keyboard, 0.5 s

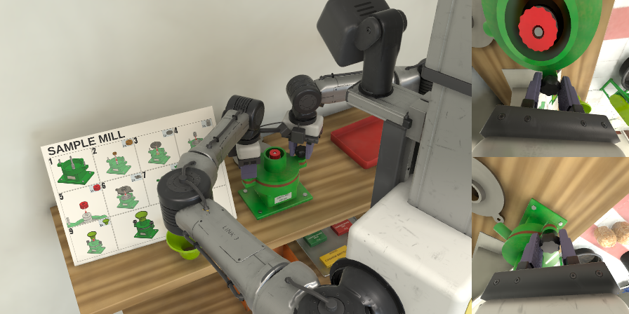R 129 893 1099, 0 100 0, 93 0 -36, 31. L -13 893 1032, 0 100 0, 15 0 -99, 31. Base. Camera 1026, -3 64 77, 100 5 0

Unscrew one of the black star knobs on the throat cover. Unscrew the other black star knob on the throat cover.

R> q53 x31 L> w1 q53 x31
